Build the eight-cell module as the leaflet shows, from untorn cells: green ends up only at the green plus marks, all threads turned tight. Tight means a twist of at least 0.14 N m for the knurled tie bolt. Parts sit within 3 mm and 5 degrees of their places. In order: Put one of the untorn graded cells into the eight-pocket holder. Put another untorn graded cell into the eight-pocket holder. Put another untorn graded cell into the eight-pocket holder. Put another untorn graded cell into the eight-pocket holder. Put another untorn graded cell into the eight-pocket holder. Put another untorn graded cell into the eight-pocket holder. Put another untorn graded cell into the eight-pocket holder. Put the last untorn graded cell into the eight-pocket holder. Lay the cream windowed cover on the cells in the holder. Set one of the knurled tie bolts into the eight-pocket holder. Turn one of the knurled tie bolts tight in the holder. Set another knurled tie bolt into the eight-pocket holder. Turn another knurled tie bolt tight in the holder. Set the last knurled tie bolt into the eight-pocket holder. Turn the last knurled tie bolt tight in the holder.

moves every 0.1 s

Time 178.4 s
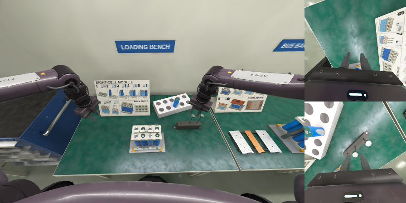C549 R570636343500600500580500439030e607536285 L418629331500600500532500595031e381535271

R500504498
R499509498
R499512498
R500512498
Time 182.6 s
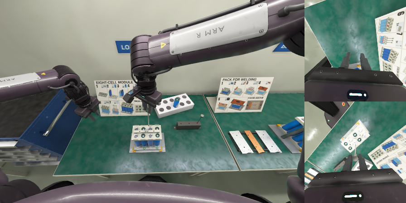C549 R494596320500600500416500555019e560501286 L418629331500600500532500595031e382535271

R466499488
R475506491
R489513495500500500500
R499513498
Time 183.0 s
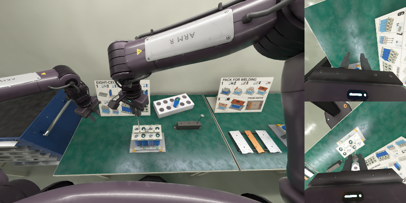C549 R483599317500600500412500548019e551503287 L418629331500600500532500595031e383535271

hold
hold
R501499498
hold
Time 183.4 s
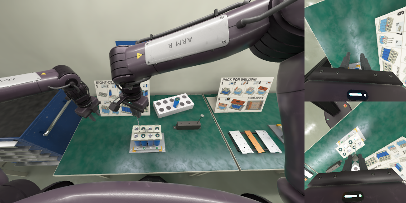C549 R483601317500600500412500548019e550504288 L418629331500600500532500595031e382535271

hold
hold
hold
hold
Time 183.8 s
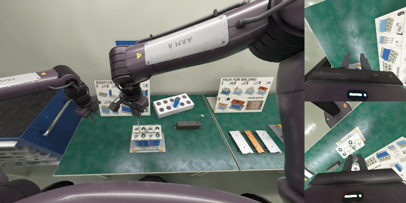C549 R483601317500600500412500548019e550504288 L418629331500600500532500595031e382535271

hold
hold
R502499498
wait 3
R500501496
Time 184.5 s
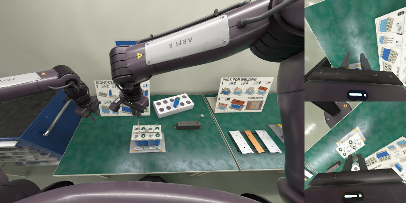C549 R484601317500600500412500548019e550504288 L418629331500600500532500595031e382535271

R499502494
R499504495
R500505498
R501504499
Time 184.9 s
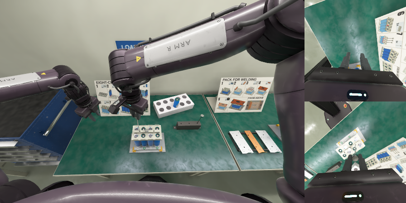C549 R483602315500600500412500548019e550505289 L418629331500600500532500595031e382535271

R501504499
R502505498
R502505498
R501503498
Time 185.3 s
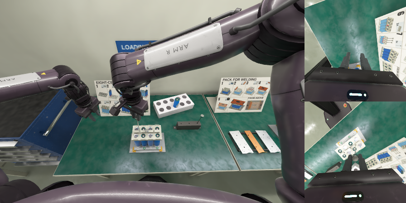C549 R483605315500600500412500548019e549506289 L418629331500600500532500595031e382535271

hold
hold
R501499499
hold
hold
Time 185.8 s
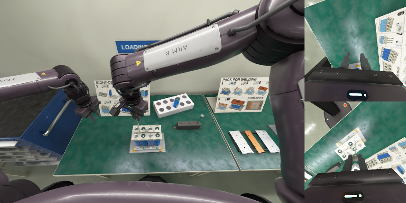C549 R483606315500600500412500548019e549506289 L418629331500600500532500595031e382535271

R501514498499500500500
R501530498
R501542498
R501547499
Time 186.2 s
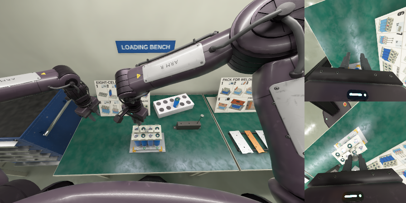C549 R483620315501600499412501548019e547512293 L418629331500600500532500595031e382535271

R501546498
R502542498
R502531498
R501521498
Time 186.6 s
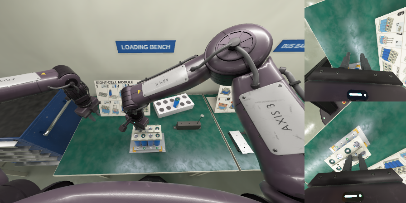C549 R483637315500600499412501548019e543522297 L418629331500600500532500595031e382535271

R501514498e496516505
R501511498500504500500e499518506
R501506498500523500500
R501502498500543500500
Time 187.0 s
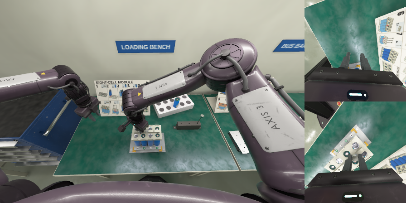C549 R483641315501600499426501568019e543529300 L418629331500600500532500595031e382535271

R501500498500552500500
R501500498500554500500
R500500498500555500500
R500500498500555500500
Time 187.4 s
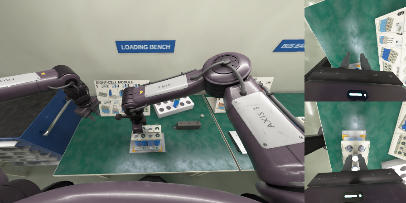C549 R483641315500600499499501600019e548536303 L418629331500600500532500595031e382535271

R501500498500555500500e504515503
R501500498499555500500
R501500498499554500500
R501500498500554500500e500512501
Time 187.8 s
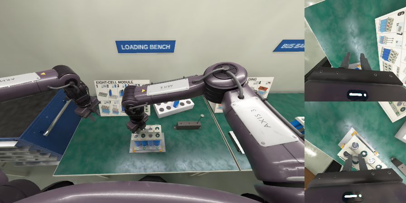C549 R483641315500600499573501569019e551543304 L418629331500600500532500595031e382535271

R501500498500555500500e499501500
R501500498500555500500e499502500
R501500498500554500500e498502500
R501500498499554500500e498502500
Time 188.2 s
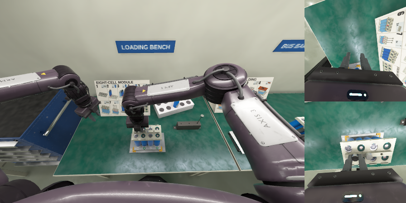C549 R483641315499600500600501493019e551544304 L418630331500600500532500595031e382535271

R501500498499554500500e495499499
R501500498500554500500e498503500
R501500498500554500500e498504500
R501500498499554500500e495500499
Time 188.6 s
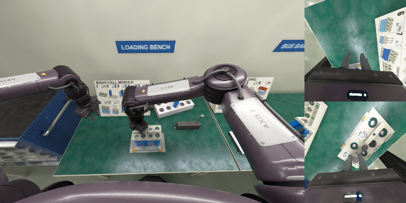C549 R483641315499600500570501429019e551544304 L418630331500600500532500595031e382535271

R501500498499554500500e495501499
R501500498500554500500e497501500
R501500498499554500500e497502500
R501500498499554500500e495500499
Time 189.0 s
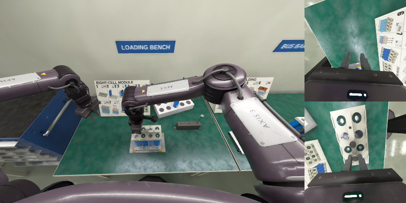C549 R483641316500600500485500401019e551544304 L418629331500600500532500595031e382535271

R501500498500554499500e494499499
R501500497500554500500e498502500
R501500497500554500500
R501500497499550500500e498504500
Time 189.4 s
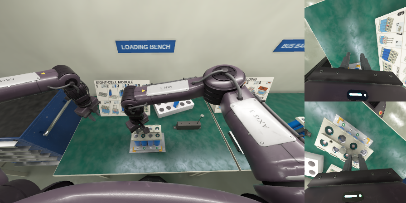C549 R483641315500600500418500443019e551545304 L418629331500600500532500595031e382535271

R501500497499531500500
R501500497500511500500
hold
hold
R501500498500499500511
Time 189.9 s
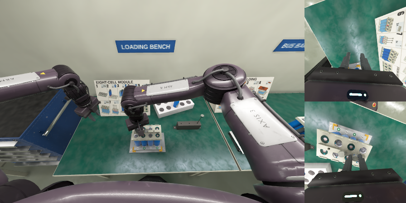C549 R483640315500600500409500460019e551544304 L418629331500600500532500595031e382535270

hold
hold
hold
R501499499500496500500
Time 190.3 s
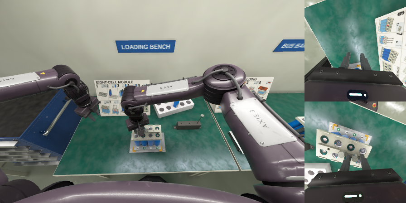C549 R483641315500600500409500458030e551544304 L418629331500600500532500595031e382535271

R501499499500477500500
R501499499500457501500e494486498
R501499499500448501500
R501499499501446500500
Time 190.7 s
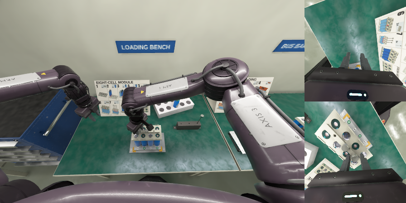C549 R483641315500600500443500418030e549540303 L418629331500600500532500595031e382535271

R501499498501446500500e492484496
R501499499500446500500
R502499500500446500500e489482494
R502499499500447500500
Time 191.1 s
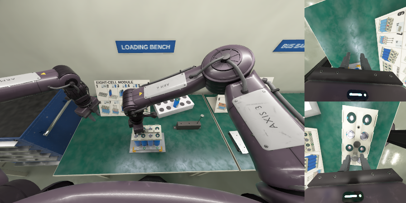C549 R483641315500600500532500405030e546532301 L418629331500600500532500595031e382535271

R501499498500446500500e493491496
R501499499500446500500e498499499
R501499499500446500500e499501500
R501499499500447501500e498501500
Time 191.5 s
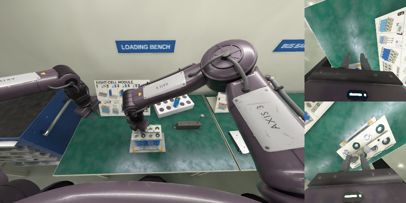C549 R483641315500600500587500450030e544529300 L418629331500600500532500595031e382535271

R501500499500446501500e498500500
R501500499501446500500e497499499
R501499499501446500500e496500499
R501499499500446500500e500503501
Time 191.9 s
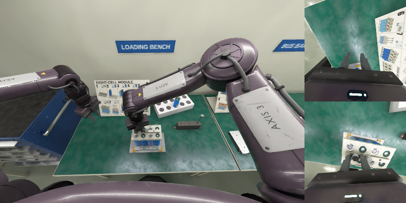C549 R483641315500600500592500539030e544529300 L418629331500600500532500595031e382535271

R501499499500446500500e500503501
R502500499500446500500e499502500
R502500499500446500500e499501500
R501499499500446500500e500502501
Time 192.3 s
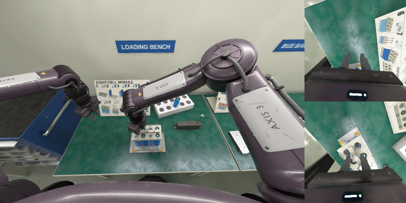C549 R483641315500600500533500594030e544529300 L418629331500600500532500595031e382535271

R501499499500446500500e500503501
R501499498500446501500e498499499
R501499498500447501500e498499499
R501499499501447500500e498501500
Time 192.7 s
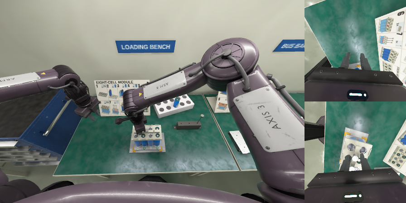C549 R483641315500600500463500593030e544528300 L418629331500600500532500595031e382535271

R501500499501446500500e496500499
R501500499500449500500e497501500
R501499498500469500500
R501499499500489500500
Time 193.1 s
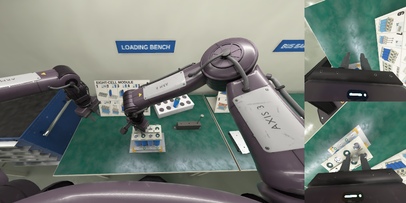C549 R483641315500600500413500550030e544528300 L418629331500600500532500595031e382535271

hold
hold
R501499498500501500470
hold
hold
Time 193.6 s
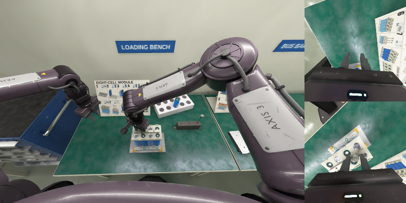C549 R483641315500600500412500548023e543528300 L418629331500600500532500595031e382535271

hold
hold
hold
R501500499500504500500
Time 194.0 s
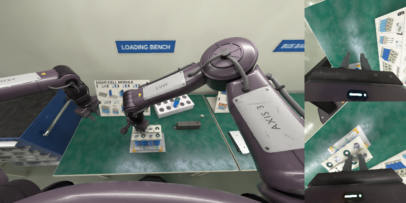C549 R483641315500600500413500549019e544528300 L418629331500600500532500595031e382535271

R501500499500523500500
R501500499500543500500
R501499499500552500500
R501499499500553500500
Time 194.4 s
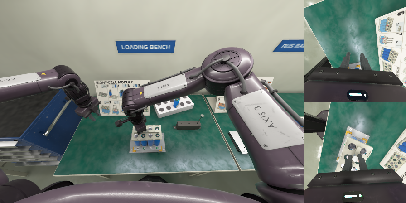C549 R483641315500600500459500591019e546533302 L418629331500600500532500595031e382535271

R501499499500554500500
R501499498500554500500
R501499498500554500500
R501499498500554500500
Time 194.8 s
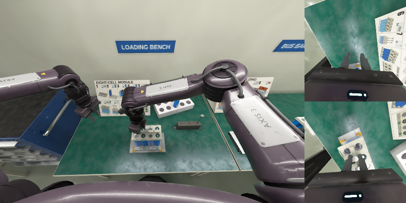C549 R483641315500600500539500592019e550541303 L418629331500600500532500595031e382535271

R501499498500554500500e501508501
R501499498500554500500e499502500
R501499498500554500500e499501500
R501499498500554500500e499500500
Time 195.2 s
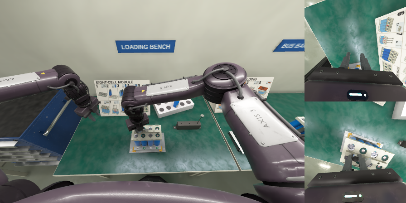C549 R483641316500600500594500533019e551543304 L418629331500600500532500595031e382535270

R501499498500554500500e498502500
R501499498500554500500e498502500
R501499498500554500500e498503500
R501499498500554500500e499499500
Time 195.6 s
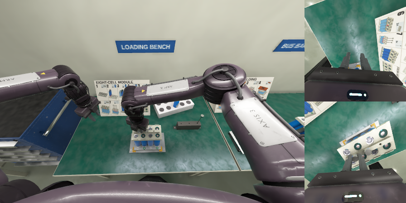C549 R483641315500600500588500453019e551544304 L418629331500600500532500595031e382535271

R501499498500554500500e499499500
R501499498500554500500e499500500
R500499498500554500500e499499500
R500499498500554500500e498501500
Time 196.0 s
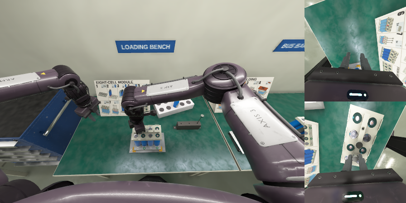C549 R483641315500600500526500403019e550543304 L418629331500600500532500595031e382535271

R500499498500554500500e498500500
R500499498500554500500e498502500
R500499498500554500500e499500500
R500499498500554501500e500502500
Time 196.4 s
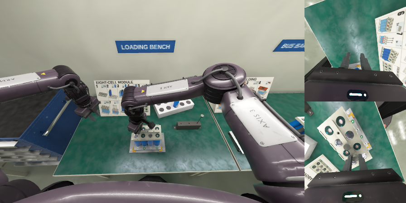C549 R483641315500600500447500416019e550544304 L418629331500600500532500595031e382535271

R500499499500554501500e500501500
R500499499500550500500
R501499499500531500500
hold
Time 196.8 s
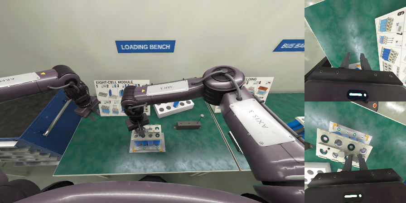C549 R483641315500600500409500459019e551546304 L418629331500600500532500595031e382535271

R501499499500502501500
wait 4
R500499499
hold
hold
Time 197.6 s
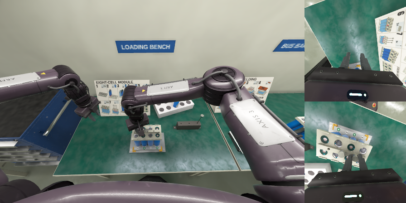C549 R483641315500600500409500459019e551546304 L418629331500600500532500595031e382535271

R500499500500500500511
hold
hold
hold
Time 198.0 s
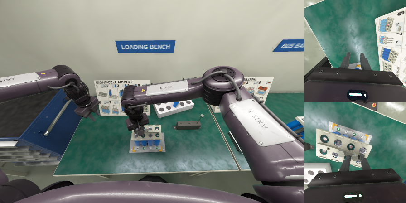C549 R483641316500600500409500459030e551546304 L418629331500600500532500595031e382535271

hold
R502499498
R502499498500487501500
R502499498500465501500e497489499
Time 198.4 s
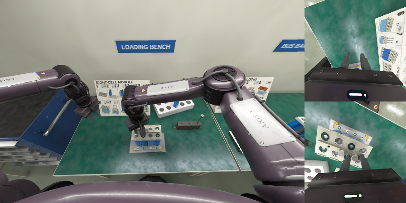C549 R483641316499600500416499446030e551545304 L418629331500600500532500595031e382535271

R501499499501451500500
R501499499501447500500
R501500498500446500500e490483496
R501499499500446500500
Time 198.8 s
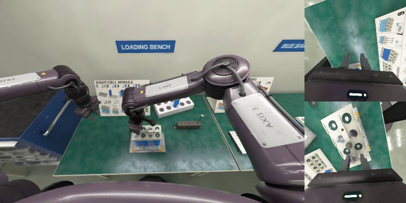C549 R483641316500600500481500402030e549538303 L418629331500600500532500595031e382535271

R501499499500446500500
R502499499500446500500
R502499499501446500500e490483494
R501499498501447500500e491488495
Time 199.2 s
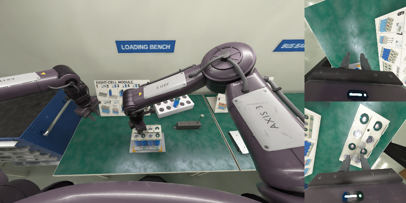C549 R483641316500600500560500420030e545531301 L418629331500600500532500595031e382535271

R501499498500447500500e496496498
R501500498500446500500e498501500
R501499500500446500500e499501500
R501499499500446500500e498501500
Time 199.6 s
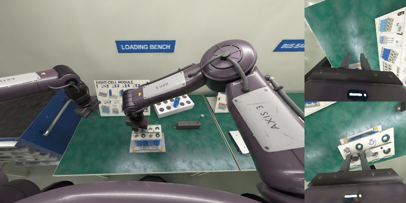C549 R483641316500600500599500489030e544529300 L418629331500600500532500595031e382535271

R501499499500446501500e498498499
R501500498500446501500e498501500
R501499498501446500500e499503501
R501499499501446500500e499501500
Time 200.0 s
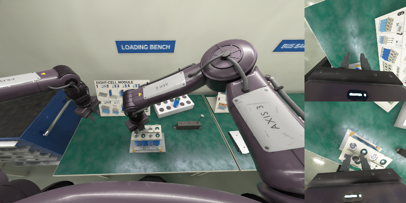C549 R483641316500600500576500565030e544529300 L418629331500600500532500595031e382535271

R502499499500446500500e498502500
R501499499500446500500e499502500
R501499499500446500500e499503501
R501500499500446500500e500503501
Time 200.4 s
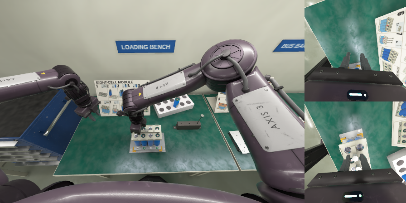C549 R483641316500600500503500600030e544529300 L418629331500600500532500595031e382535271

R501500499500446500500e497499499
R501500498500447500500e497499499
R501499498500446500500e498501500
R501499499500446500500e498499499
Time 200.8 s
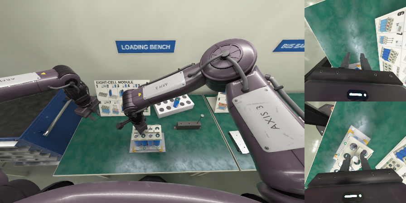C549 R483641315500600500429500570030e544529300 L418629331500600500532500595031e382535271

R502499500500459500500
R502499499500480500500
hold
hold
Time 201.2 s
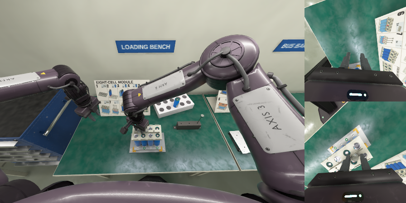C549 R483641316500600500412500548030e543527299 L418629331500600500532500595031e382535271

hold
R501499499500500500470
hold
hold
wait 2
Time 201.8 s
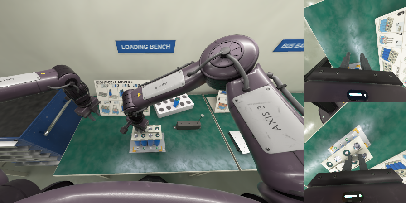C549 R483641316500600500412500548019e543527299 L418629331500600500532500595031e382535271

hold
R501500499501513501500
R501500499501535501500
R500500499500549500500
